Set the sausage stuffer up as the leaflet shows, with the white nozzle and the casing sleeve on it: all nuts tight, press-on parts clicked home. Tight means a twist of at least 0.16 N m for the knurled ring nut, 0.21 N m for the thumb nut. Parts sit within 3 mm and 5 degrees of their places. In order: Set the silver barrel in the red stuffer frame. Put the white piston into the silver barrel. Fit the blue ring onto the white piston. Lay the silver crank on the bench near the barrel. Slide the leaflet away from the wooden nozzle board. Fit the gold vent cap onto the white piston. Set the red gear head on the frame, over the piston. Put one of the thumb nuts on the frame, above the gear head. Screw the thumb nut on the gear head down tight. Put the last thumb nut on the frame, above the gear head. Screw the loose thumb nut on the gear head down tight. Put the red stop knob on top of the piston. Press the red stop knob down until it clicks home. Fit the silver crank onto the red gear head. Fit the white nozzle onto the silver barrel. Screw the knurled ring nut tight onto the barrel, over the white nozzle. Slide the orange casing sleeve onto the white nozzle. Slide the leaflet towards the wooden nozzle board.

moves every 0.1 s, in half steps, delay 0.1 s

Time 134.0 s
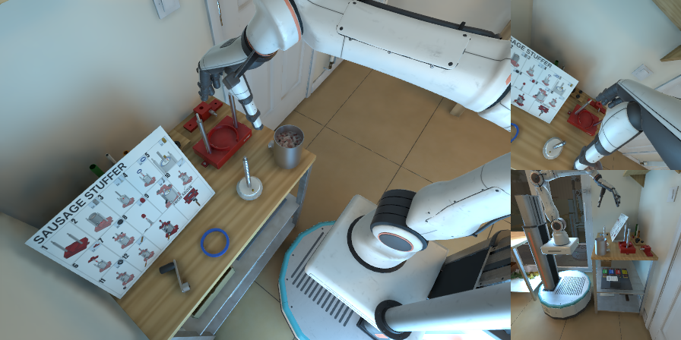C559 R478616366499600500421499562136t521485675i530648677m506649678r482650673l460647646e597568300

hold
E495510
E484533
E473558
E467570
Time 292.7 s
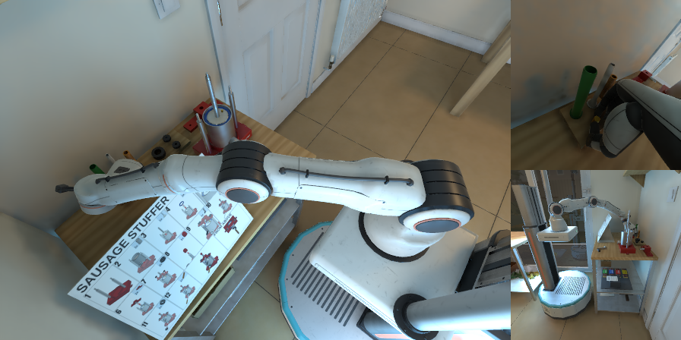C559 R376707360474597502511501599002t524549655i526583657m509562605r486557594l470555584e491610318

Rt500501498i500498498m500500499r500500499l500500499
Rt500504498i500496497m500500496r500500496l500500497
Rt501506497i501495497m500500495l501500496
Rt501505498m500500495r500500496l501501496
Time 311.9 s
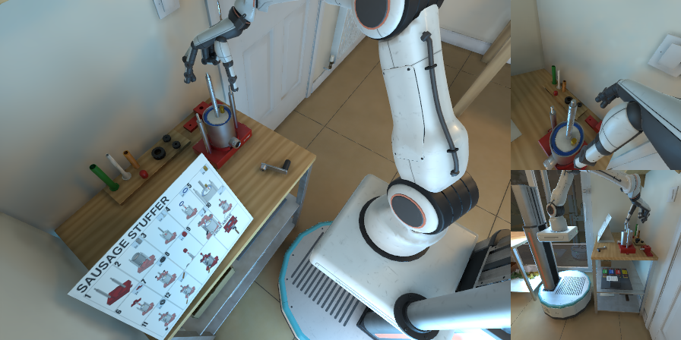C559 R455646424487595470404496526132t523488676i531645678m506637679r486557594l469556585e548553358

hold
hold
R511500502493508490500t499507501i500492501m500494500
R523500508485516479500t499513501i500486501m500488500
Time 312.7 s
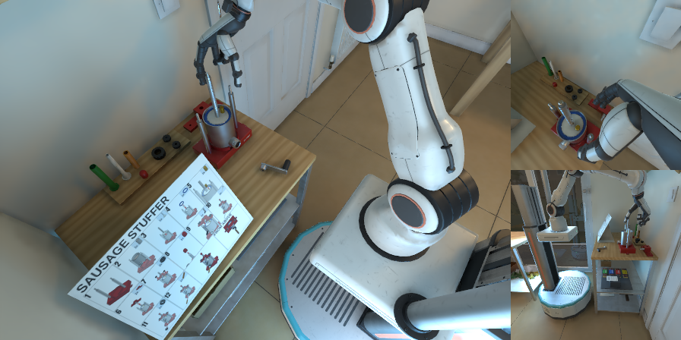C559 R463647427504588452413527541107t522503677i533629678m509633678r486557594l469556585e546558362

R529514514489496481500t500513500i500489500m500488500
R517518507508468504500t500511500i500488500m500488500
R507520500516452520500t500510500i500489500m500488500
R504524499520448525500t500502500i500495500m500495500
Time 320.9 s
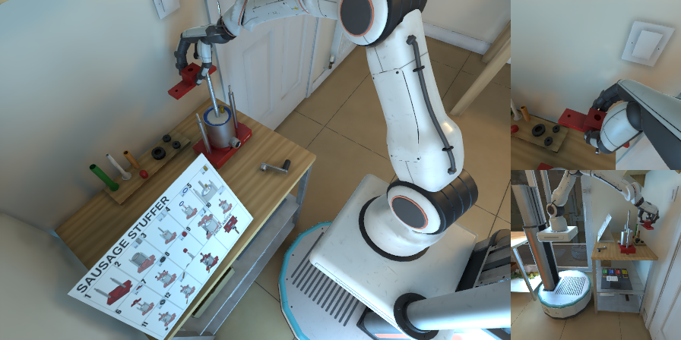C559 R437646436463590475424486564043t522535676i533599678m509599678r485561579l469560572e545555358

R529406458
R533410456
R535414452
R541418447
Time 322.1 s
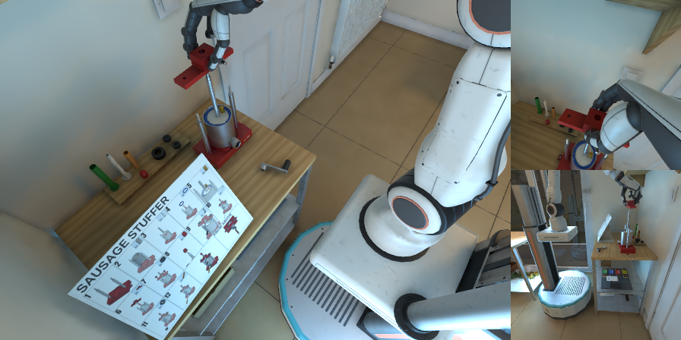C559 R458613409466591476424488563043t522535676i533599678m509599678r485561579l469560572e567536326

hold
R503498498
R505502497
R504506495
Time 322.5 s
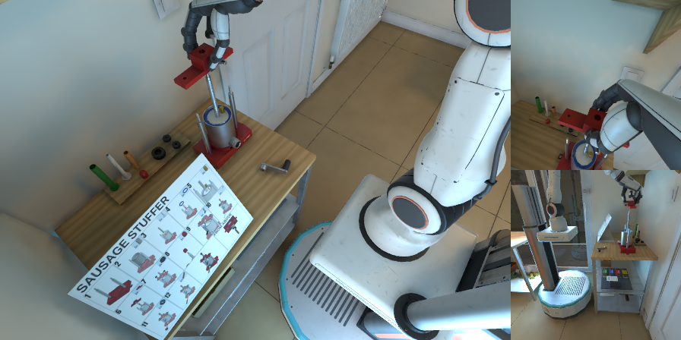C559 R458613409466591475423489563043t522535676i533599678m509599678r485561579l469560572e566536327

R504506495
R504504495
R505504497
R503504498
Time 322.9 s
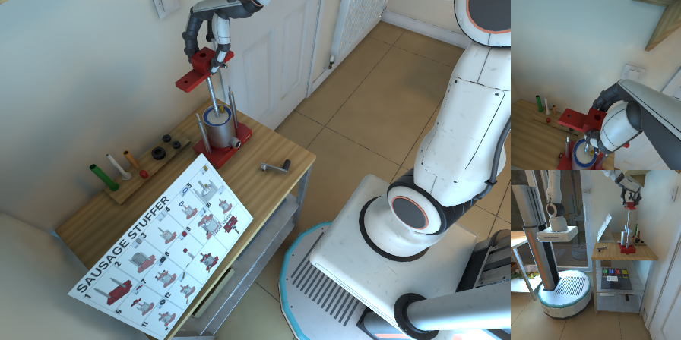C559 R458615408466591475423489563043t522535676i533599678m509599678r485561579l469560572e566536327

R504506499
R504506499
R503506498
R502504499
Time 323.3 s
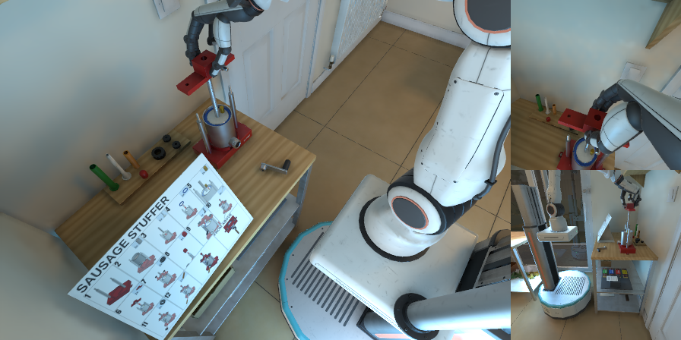C559 R458618408466591475423489563043t522535676i533599678m509599678r485561579l469560572e566536327

R502504499
R503506501
R503506498
R503506498
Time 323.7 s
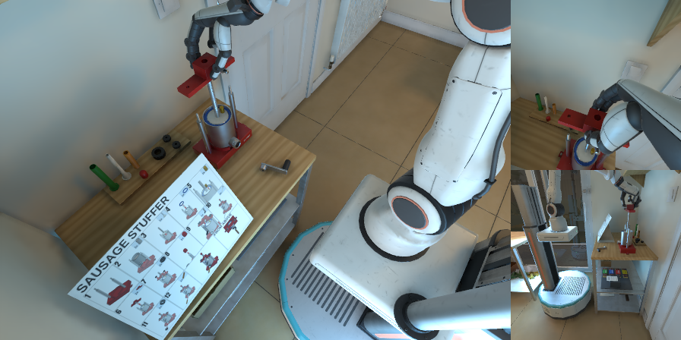C559 R458620408466591475423489563043t522535676i533599678m509599678r485561579l469560572e566536328

R503506498
R503506501
R503506501
R503506498
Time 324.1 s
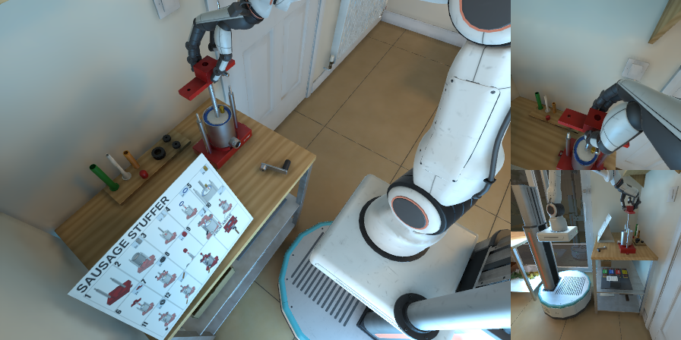C559 R458622408466591475423489563043t522535676i533599678m509599678r485561579l469560572e565536328

R503504498
R503500498
hold
hold
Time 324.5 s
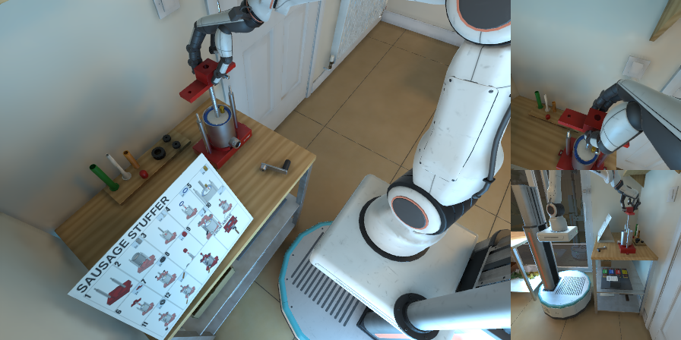C559 R458624408466591475423489563043t522535676i533599678m509599678r485561579l469560572e565536329

Rt504552479
R503496501
R503506501
R502516499
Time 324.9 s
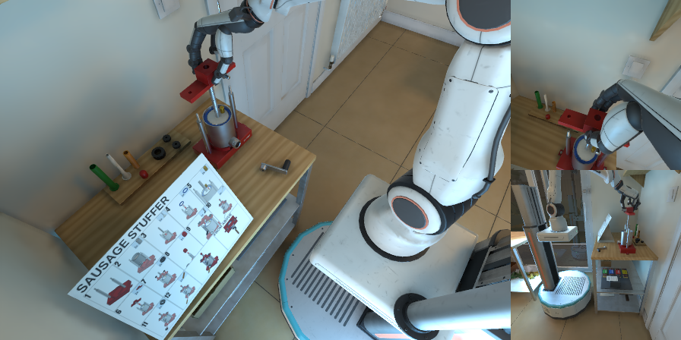C559 R458624408466591475423489563043t521535676i533599678m509599678r485561579l469560572e565536329

R502528499
R502534499
R503540498
R503538498
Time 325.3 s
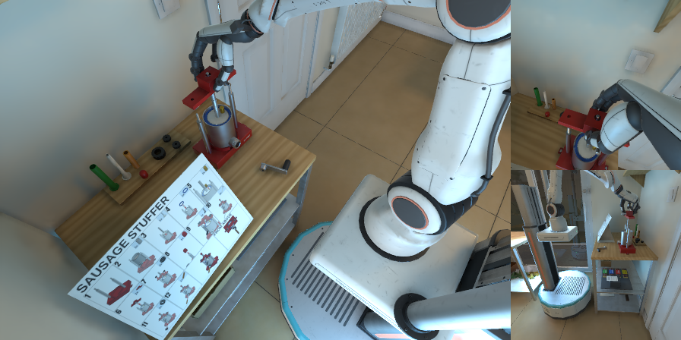C559 R458631408466591475423489563043t521535676i533599678m509599678r485561579l469560572e564537331

R503530498
R502520499
R502510499
hold
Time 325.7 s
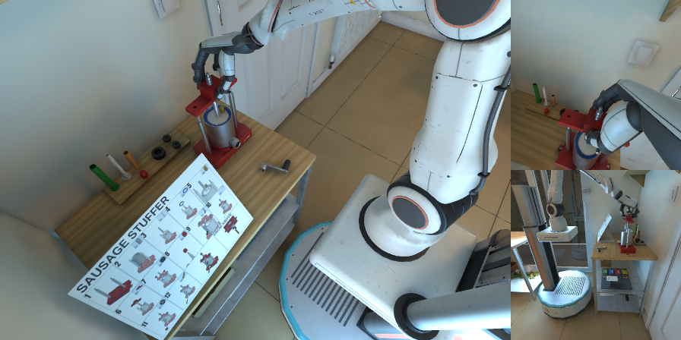C559 R458639408466591475423489563043t521535676i533599678m509599678r485561579l469560572e562538333

hold
hold
R504496499
R504502499
R502506499
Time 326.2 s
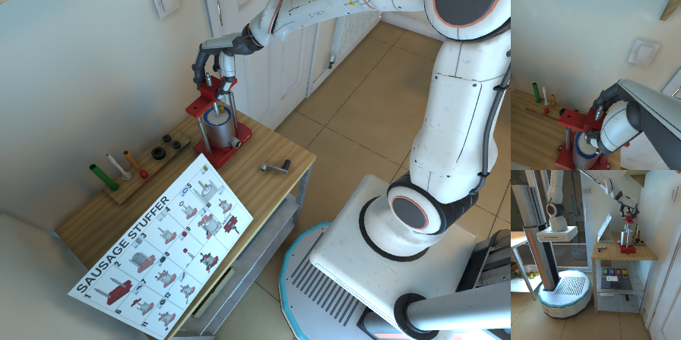C559 R458639408466591475423489563043t521535676i533599678m509599678r485561579l469560572e562538334

R502508499
R502506499
R504506499
R503508498t506552479m499473489
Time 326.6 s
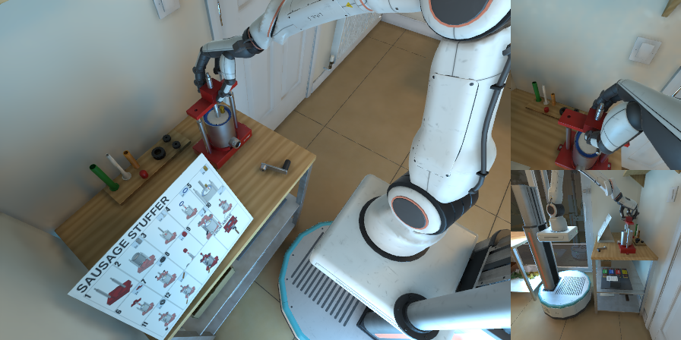C559 R458642408466591475423489563043t521535676i533599678m509599678r485561579l469560572e561538335

R502508499
R502510499
R503494501
R502488499
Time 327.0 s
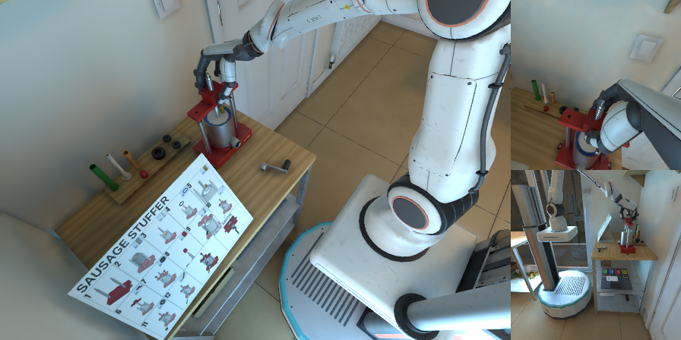C559 R458644408467591475423489563043t521535676i533599678m508599678r485561579l469560572e560539335

hold
hold
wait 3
R503500501500498500500
R503504501
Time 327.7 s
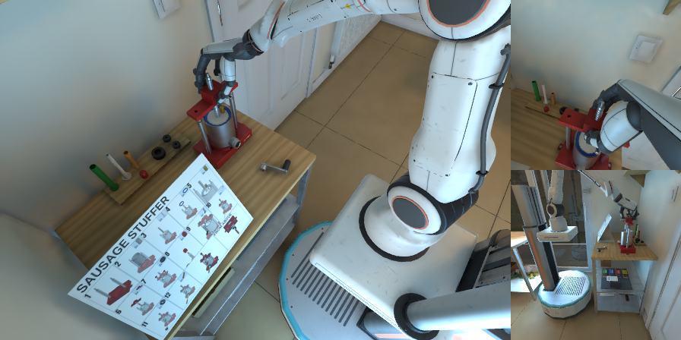C559 R458643408466591475423489563043t521534676i533599678m508599678r485561579l469560572e561539335

R503506501
R503504498
R503506498
R502506499
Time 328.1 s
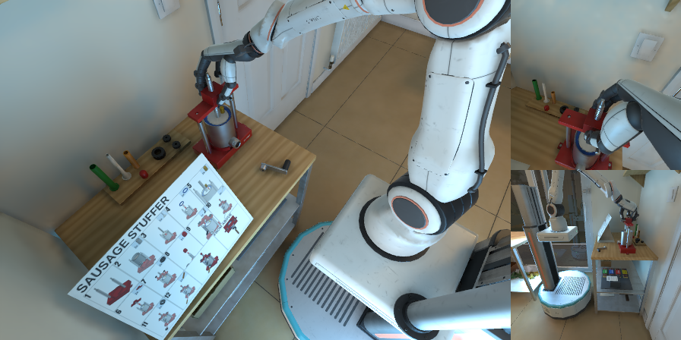C559 R458645408466591475423489563043t521534676i533599678m508599678r485561579l469560572e560539336

R502506499
R502506499
R502506499
R502506499
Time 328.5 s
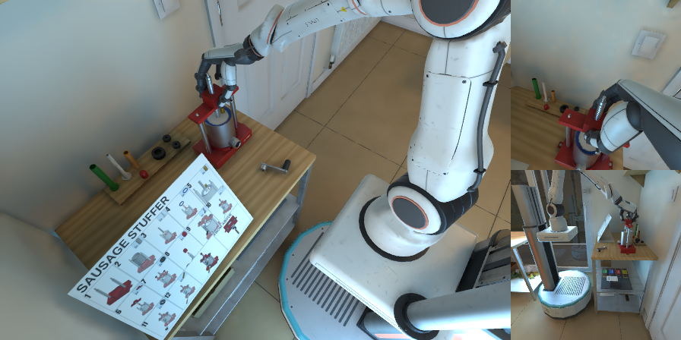C559 R458647408466591475423489563043t522534676i533599678m508599678r485561579l469560572e559540337

R502506499
R502504499
R502504499
R503506498
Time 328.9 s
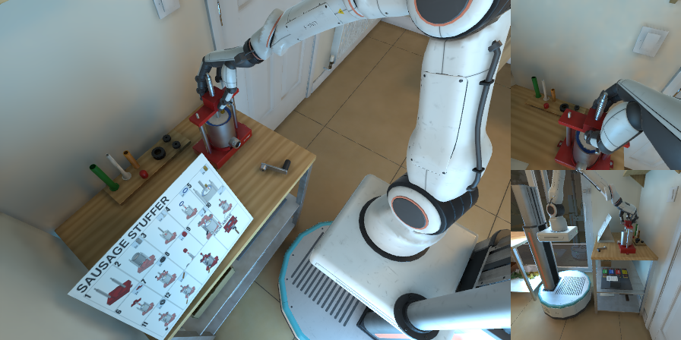C559 R458650408466591475423489563043t522534676i533599678m508599678r485561579l469560572e558540338

R503506498
R502496499
hold
R502496499
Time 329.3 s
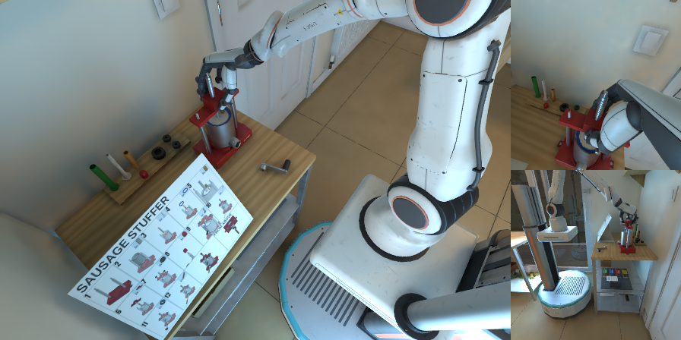C559 R458650408466591475423489563043t522534676i533599678m508599678r485561579l469560572e558540338

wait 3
R502498499t503538488i498480495m500481494
Rt501511498i500494499m500494499
R503500498t500499500i500501500m500501500
Rt500499500i500501500
Rt500499500i500502500m500502500
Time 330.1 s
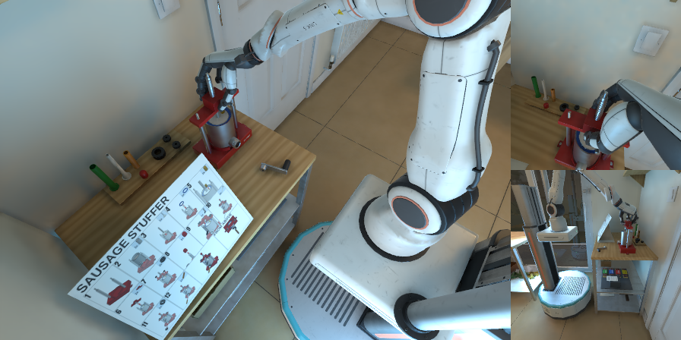C559 R458650408466591475423489563046t522533677i533600678m509600678r485561579l469560572e558540338

Rt500498500i500502500m500502500
Rt500493500i500505500m500505500r500499502l500499502
R502498499t499490500i500510500m500510500r500498506l501497504
Rt499493500i500507500m500507500r500498504l501497508
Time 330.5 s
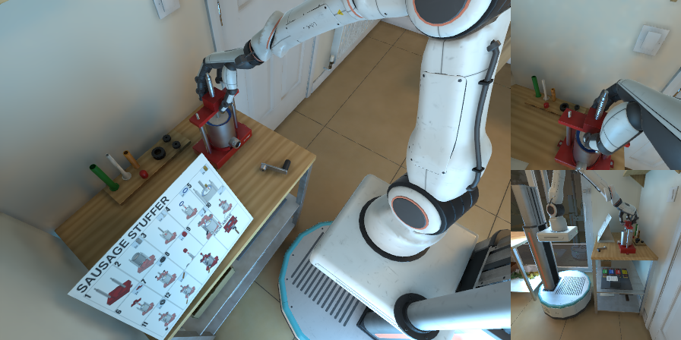C559 R458650408466591475423489563057t522528677i533605678m509605678r486560581l469559574e558540338

Rt500498500i500502500m500502500r500498509l501499504
Rl500500502
Rr500499506l500500502
Rr500500503
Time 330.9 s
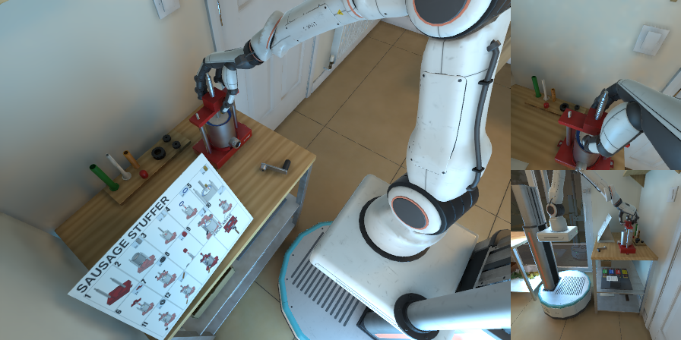C559 R458650408466591475423489563065t521523677i533610678m509610678r486557590l469557579e558540338

Rr500500503l501500502
Rl501500502
Rl501500502
R502492499l500500502
R503474501l500499502
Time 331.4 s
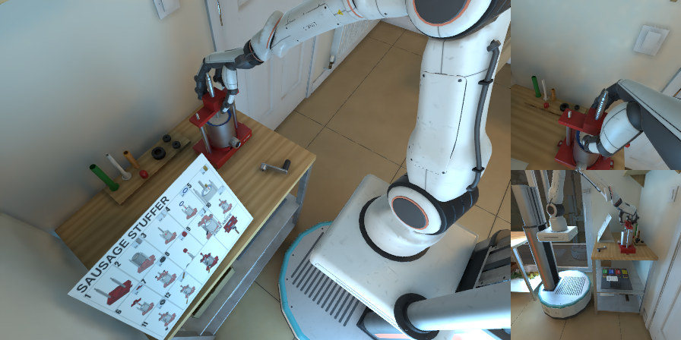C559 R458650408466591475423489563065t521523677i533609678m509609678r486557594l469557583e558540338

R503454501
R503444501l501499501
R502452499
R502470499
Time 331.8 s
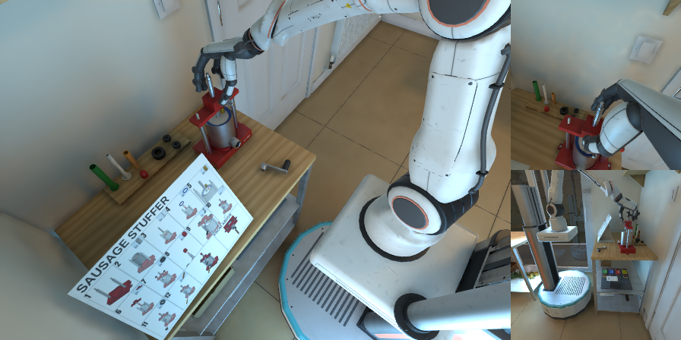C559 R458641408466591475423489563065t521523677i533609678m509609678r486557594l470555585e561539335

hold
hold
R502494499
R502468499
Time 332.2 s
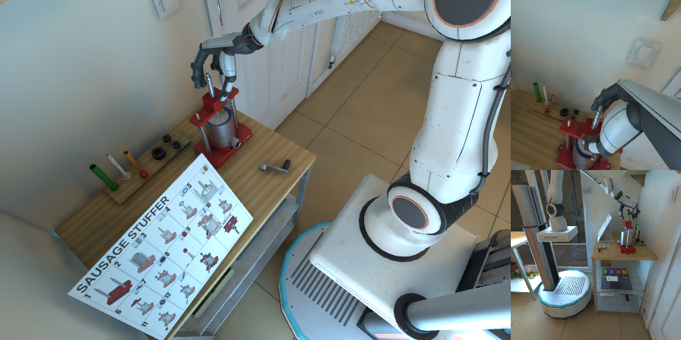C559 R458639408466591475423489563065t521523677i533609678m509609678r486557594l470555585e562538334

R500442500
R503428501
R502434499
R502458499
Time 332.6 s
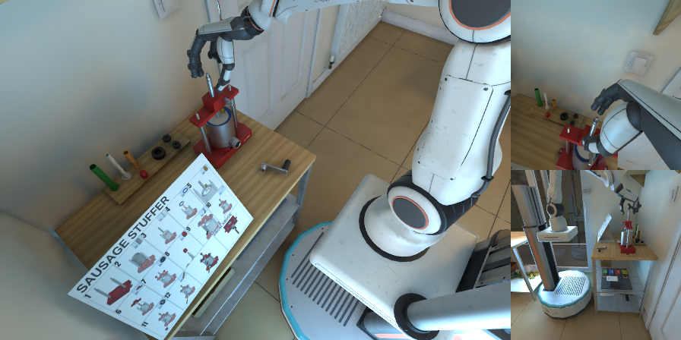C559 R458627408466591475423489563065t521523677i533609678m509609678r486557594l470555585e564537330

R502486499
hold
hold
R502498499
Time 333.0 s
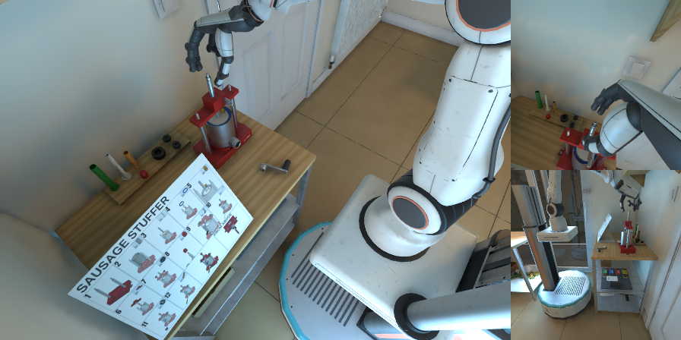C559 R458624408467591475423489563065t521523677i533609678m509609678r486557594l470555585e565536329

R502488499e500490500
R502472499e500474500
R502458499e502460499
R502458499e500458500
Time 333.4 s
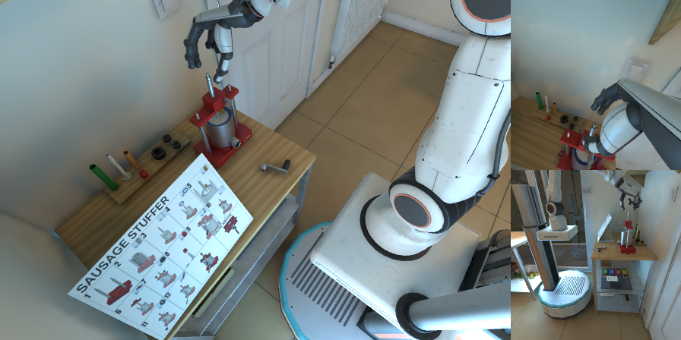C559 R458620408466591475423489563065t521523677i533609678m509609678r486557594l470555585e565534329

R502470499e500466500
R502486499
hold
hold
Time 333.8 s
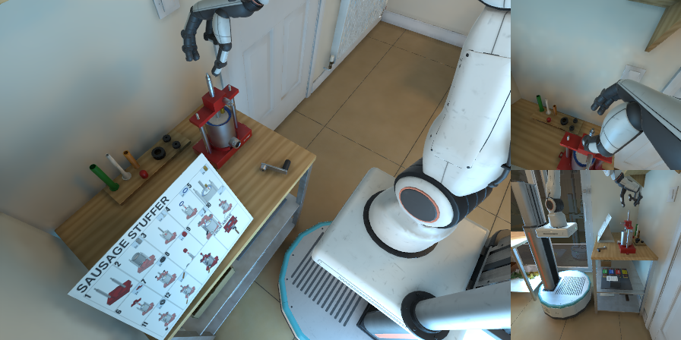C559 R458615408467591475423489563065t521523677i533609678m509609678r486557594l470555585e565527329

B500503500
B500513500
B499526500
B499540500
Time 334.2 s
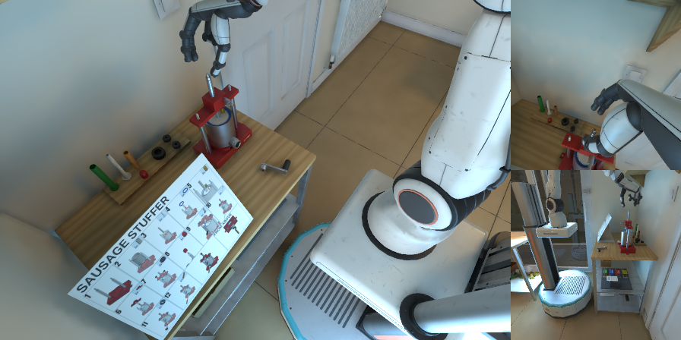C559 R457615407466591475423489563065t521523677i533609678m509609678r486557594l470555585e564527327

B499550500
B499558500
B498562499
B498560499
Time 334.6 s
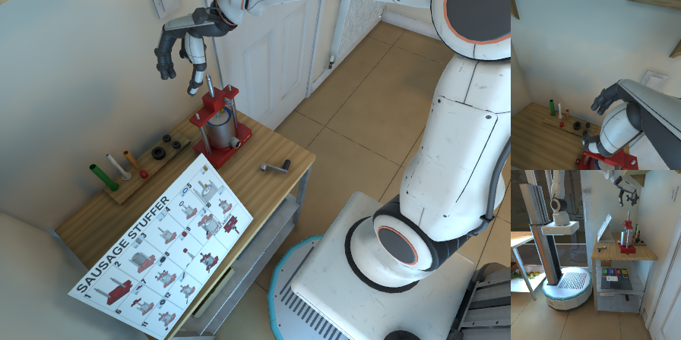C559 R442615388466591475423489562065t522523677i533609678m509609678r486557594l470555585e551527311

B499557500
B499550500
B499541500
B499529500
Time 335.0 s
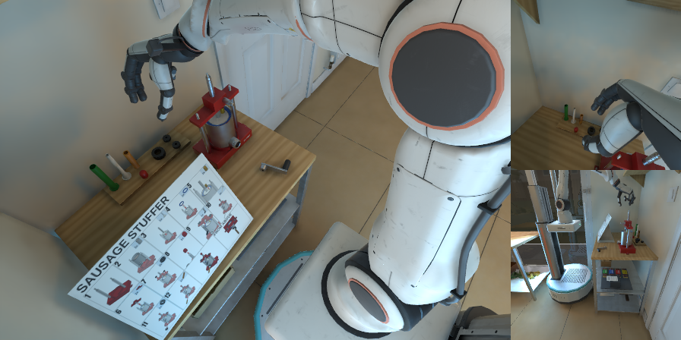C559 R429615370467591475423489563065t522523677i533609678m509609678r486557594l470555585e536527291

B500516500
hold
hold
hold
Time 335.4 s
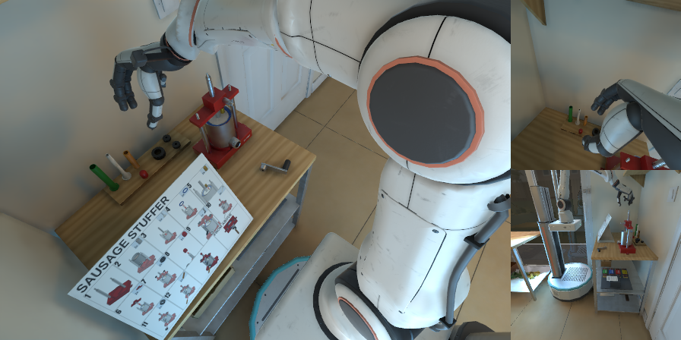C559 R424615364467591475423489563065t522523677i533609678m509609678r486557594l470555585e531527285

hold
hold
hold
hold
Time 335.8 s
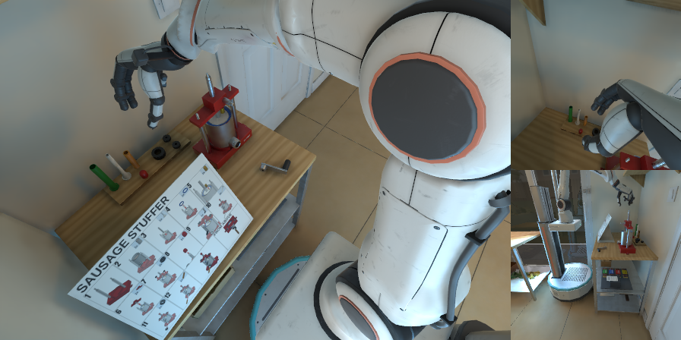C559 R424615364466591475423489563065t522523677i533609678m509609678r486557594l470555585e531527285

E498500
E481499
E453498
E425497
E412497
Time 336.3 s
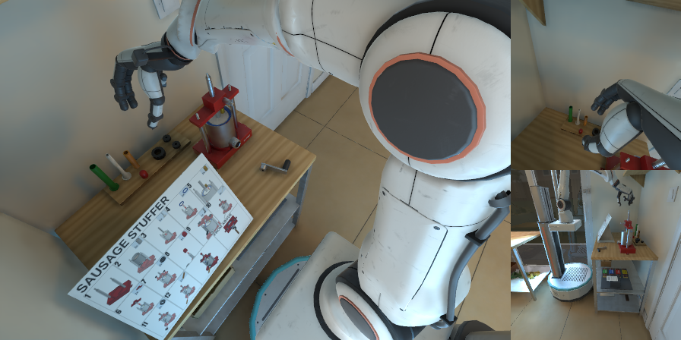C559 R424615364466591475423489563065t522523677i533609678m509609678r486557594l470555585e531527285

E422497
E449498
hold
hold
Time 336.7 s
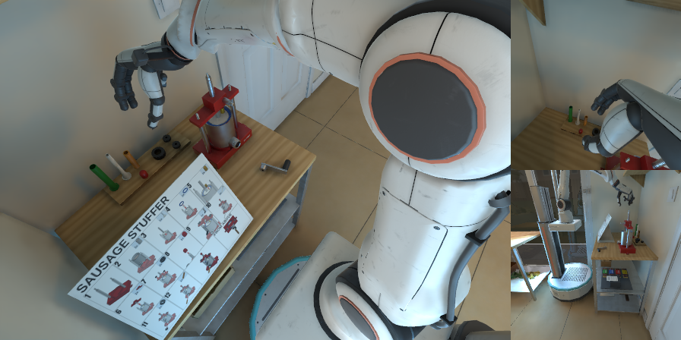C559 R424615364466591475423489563065t522523677i533609678m509609678r486557594l470555585e531527285

hold
hold
hold
hold
R497520510500510496500t500503500i500496500m500496500
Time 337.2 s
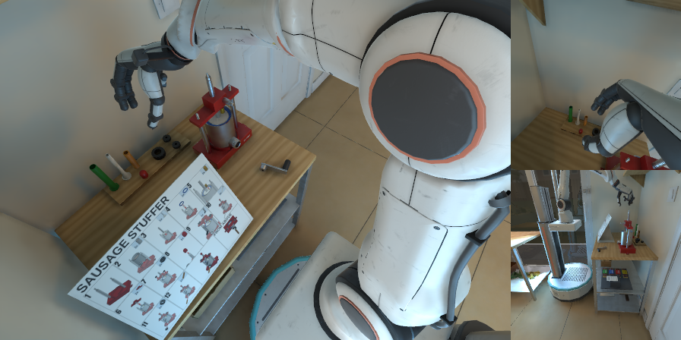C559 R424615364466591475423489563065t522523677i533609678m509609678r486557594l470555585e531527285

R491546523502522489500t500509500i500490500m500490500
R488566532501528487500t500512500i500488500m500488500
R485572538502532485500t500510500i500494500m500494500
R488570537505532484500t500503500i500496500m500496500
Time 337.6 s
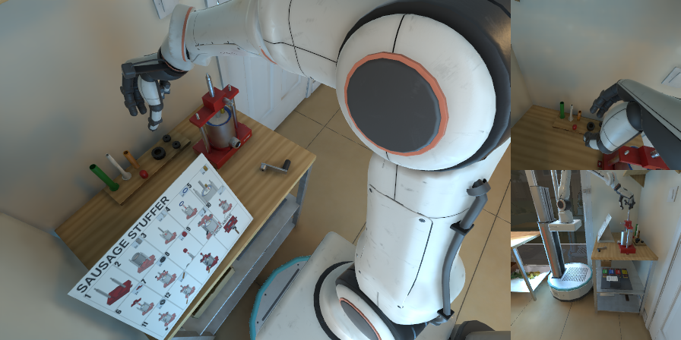C559 R423623369469593479431494572048t522531677i533600678m509600678r486557594l470555585e528529287

R487558530505528487500i500497499m500498499
R489552526504526489500t500509498i500493499m500493498r500500497l500500498
R489546526503522490500t500502500i501500500m501500500r500500499l501500500
R490544524505520491500i500502500l500500501
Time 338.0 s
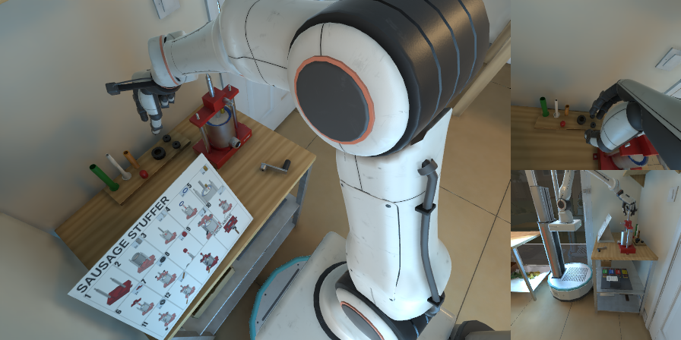C559 R420639377476596486450500586033t522540676i533593678m509593677r486557593l470555584e520532292

R491544523503520490500m500503501r500500501l500500501
R490548524504522489500i500501500r500500501
R490554529504524489500
R487562534504528486500
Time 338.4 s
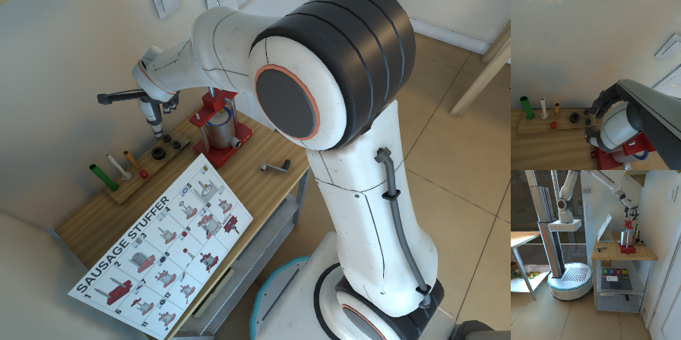C559 R418649383481598490464502593038t521537677i534596678m509596678r486557594l470555585e513536297

R483572541505534484500
R481580544506538482500
R482584547506538482500
R483580545506536482500
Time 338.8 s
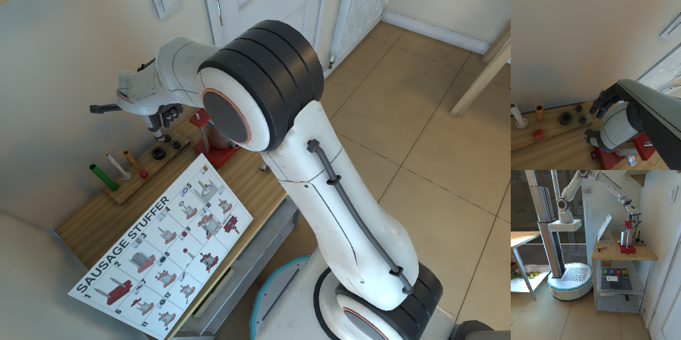C559 R414666392491599495489504599038t522537677i534596678m509596678r486557594l470555585e499547305

R484578544506536482500
R484570539505532484500
R486564536504528486500
R491550527504522489500
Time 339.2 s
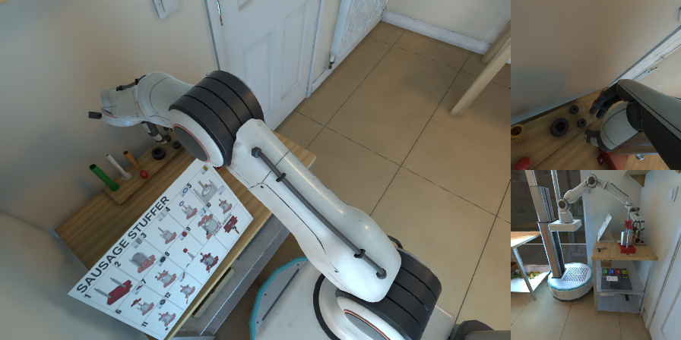C559 R411682401502600497515503599038t522537677i534596678m509596678r486557594l470555585e485567313

R494534518504516493500
R498518508
R499506502
hold
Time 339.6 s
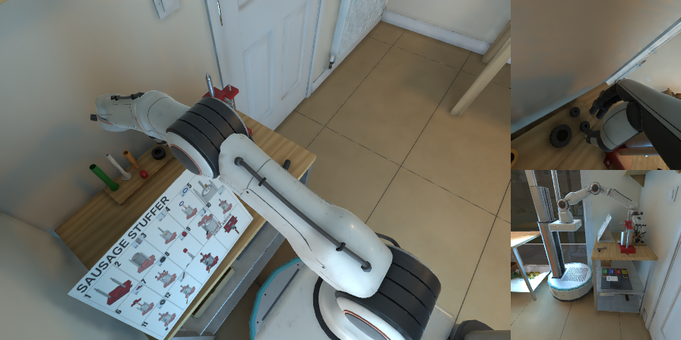C559 R410689405507600498525500597038t522537677i534596678m509596678r486557594l470555585e478582316

R500496500500500500500
hold
R503498499
hold
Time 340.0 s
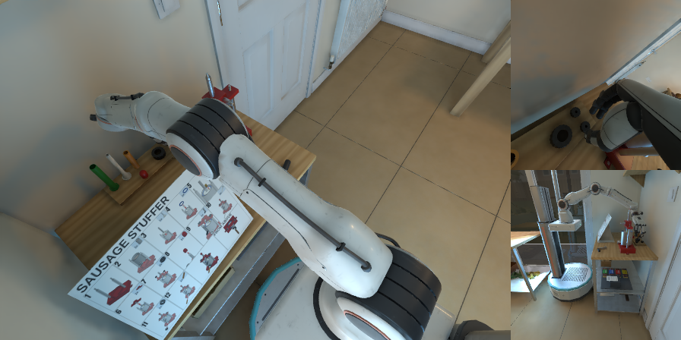C559 R410689405507600498524500597038t522537677i534596678m509596678r486557594l470555585e478582316

R504510500
R507526500
R510544499
R510550499
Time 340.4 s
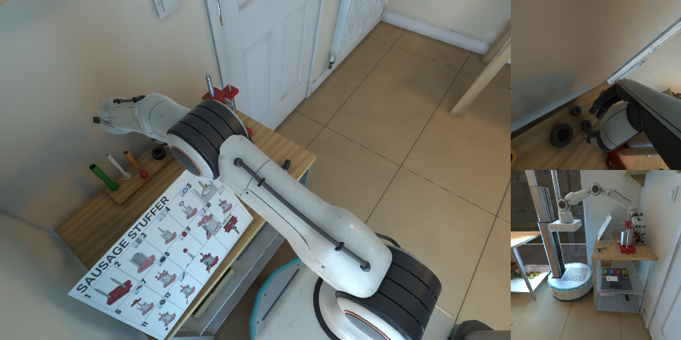C559 R410693405507600498524500597038t522537677i534596678m509596678r486557594l470555585e478583317

R509542501
R505530499
R504516498
hold
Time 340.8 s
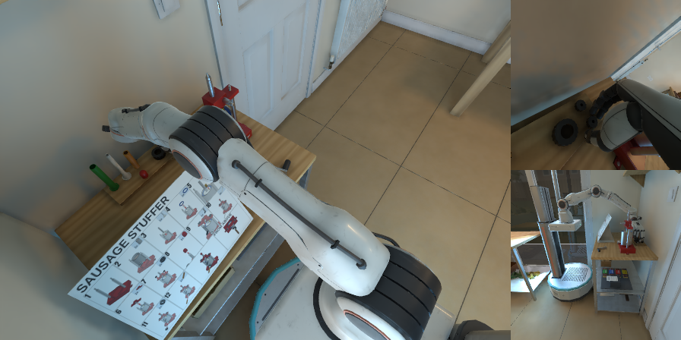C559 R412702405507600498525500597038t522537677i534596678m509596678r486557594l470555585e477588318

hold
hold
R502502501
R502504501
R503506499
